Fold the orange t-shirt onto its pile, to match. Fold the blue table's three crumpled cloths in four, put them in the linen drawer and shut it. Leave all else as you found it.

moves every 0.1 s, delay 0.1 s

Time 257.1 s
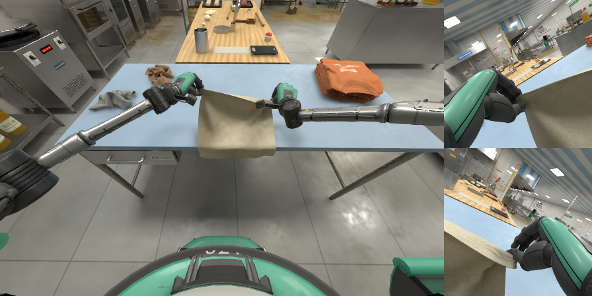C553 R556598388502577563523438575000t516546622i521557625m504555624r487552622l472554609e600534285 L475588389535577553481562424000t517457623i521445625m504450626r487453622l472450609e399565279 E500548

R499502493 L500502491501500500500
R499502491 L500503489
R500503490 L500505487501500499500
R500504488499500501500 L500506485
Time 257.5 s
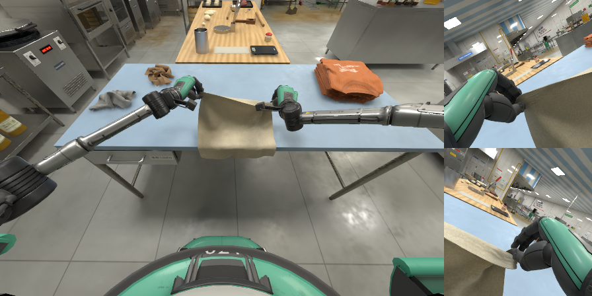C553 R555599385502578563523439576000t516546622i521557625m504555624r487552622l472554609e601534284 L475589384535576554481563424000t517457623i521445625m504450626r487453622l472450609e397568276 E500548

R500505487 L500508483501500500500
R500506486499500500500 L500508482502500500500
R500507485499500500500e504499496 L500510480
R500508484498500500500 L500511479502500499500
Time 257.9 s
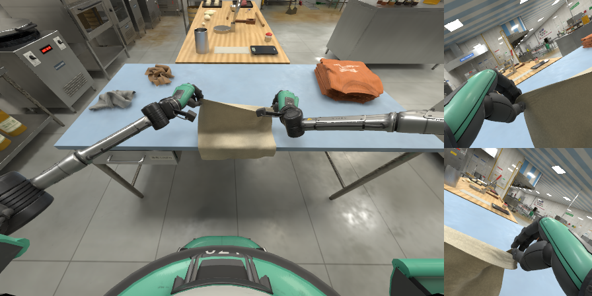C553 R555601380501579562524440576000t516546622i521557625m504555624r487552622l472554609e603535282 L475592378535575556481564426000t517457623i521445625m504450626r487453622l472450609e396571271 E500548

R499508483 L499512479504500499500
R500510483 L500515478504500499500e499517477
R500510483499500501500e508511491 L501516478504500499500
R500511483498500501500 L500516479505500498500
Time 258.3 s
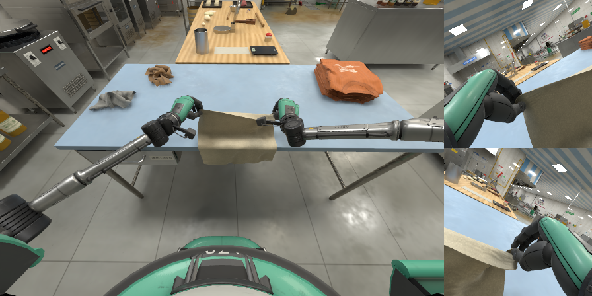C553 R555606371501580560524442578000t516546622i521557625m504555624r487552622l472554609e606537279 L475599368536572560482568429000t517457623i521445625m504450626r487453622l472450609e395580260 E500548

R501512483 L501517478505500498500
R500512483499500500500 L500518479505500499500
R500513483 L500518479505500499500
R500512483499500500500 L500517479505500498500
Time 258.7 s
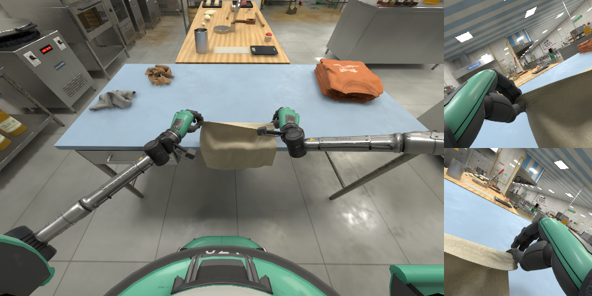C553 R555611364500581559525443578000t516546622i521557625m504555624r487552622l472554609e608540276 L475606359538566565483574435000t517457623i521445625m504450626r487453622l472450609e400590246 E500548

R500512483 L500517480505500498500
R500512484 L500517481505500499500
R501512485 L500517482505500499500
R500511485 L499516483505500499500
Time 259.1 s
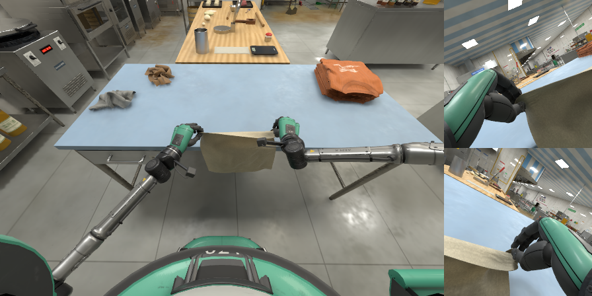C553 R555616357500581558524444579000t516546621i521557625m504555624r487552622l472554609e609543274 L475614351539561569484578440000t517457623i521445625m504450626r487453622l472450609e413599229 E500548

R500510486e504509493 L499516484505499499500
R500509487 L499515485504499499500e548508471
R500509488 L500514486504500499500
R500507489 L500512488504500499500
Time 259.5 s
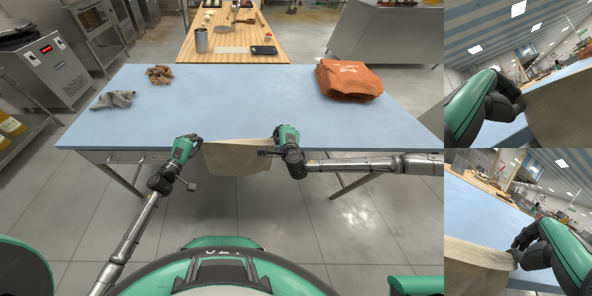C553 R555620352500581558525444579000t516546621i521557625m504555624r487552622l472554609e610546272 L475620344540556573486582445000t517457623i521445625m504450626r487453622l472450609e432603216 E500548

R500507491 L499511490503500499500
R500506493 L499508492502500499500
R500505494 L500507493502500500500
R500503495 L500505495e504499497
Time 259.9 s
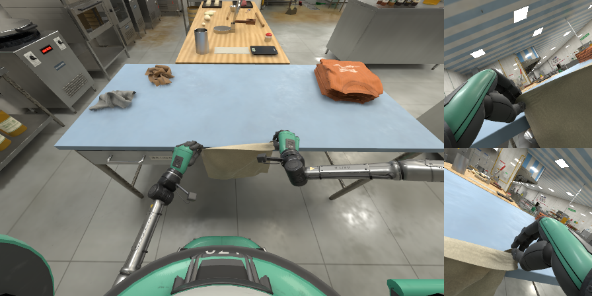C553 R555623348500581558525444579000t516546621i521557625m504555624r487552622l472554609e610547271 L475624340541552575486584448000t517457623i521445625m504450626r487453622l472450609e440603212 E500548

R500501497t501509497 L500503497e498500499
L500501499500500499500e497500500
R500500500
Rr500499500
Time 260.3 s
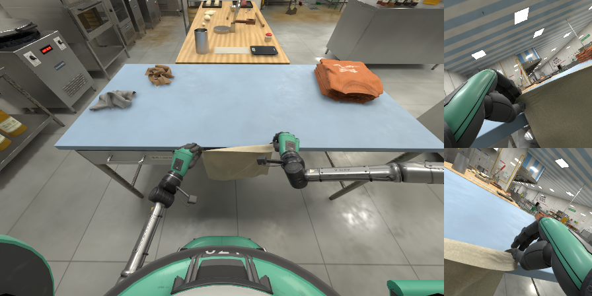C553 R555623348500581558525444579000t516546622i521557625m504555625r487552622l472554609e610547271 L475625340541552575487585449000t517457623i521445625m504450626r487453622l472450609e440603211 E500548

Ri499491497
hold
hold
Rt501509496m500496498l500499500
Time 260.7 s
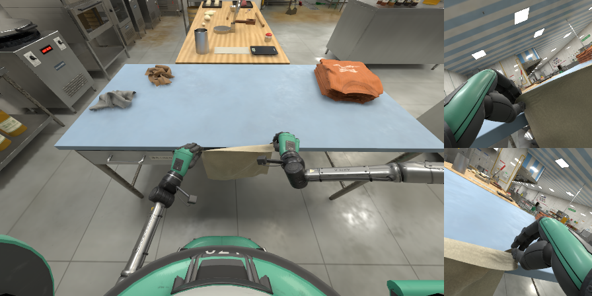C553 R555623348500581558525444579000t516546622i521557625m504555625r487551622l472554609e610548271 L475625340541552575487585449000t517457623i521445625m504450626r487453622l472450609e440603211 E500548

hold
hold
hold
hold
hold
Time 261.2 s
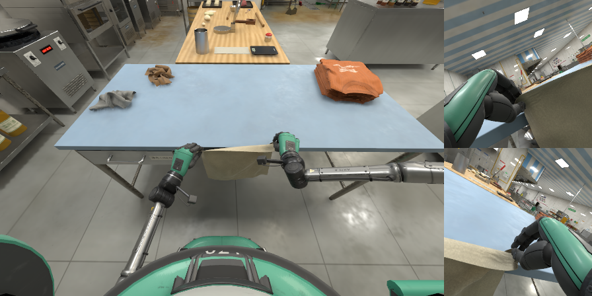C553 R555623348500581558525444579000t516546622i521557625m504555625r487551622l472553609e610548271 L475625340541552575487585449000t517457623i521445625m504450626r487453622l472450609e440603211 E500548

hold
hold
R500496499 L500495500499500501500
R500493499 L500490500
R500490499 L500486501498500500500
